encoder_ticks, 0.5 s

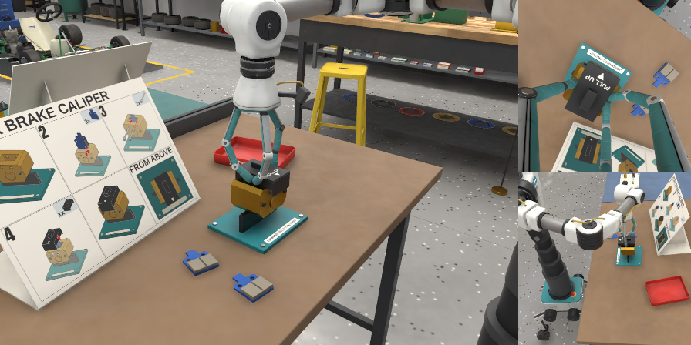R joints 90 32 -96 95 -92 83 157, 502 -57 123, 0 0 -100, 7 100 0, 38, tips 0 -57 200, 7 8 196, -7 8 195. Torso joints 384. Base. Camera 74 613 527, 48 -76 -44, -84 -54 2
3069,2416,952,3130,999,2996,3837,38,0,-57,200,7,8,196,-7,8,195,384,0,0,2048

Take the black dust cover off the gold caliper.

3108,2421,979,3138,1036,3038,3837,24,0,-33,198,-2,-5,190,1,-5,190,384,0,0,2048
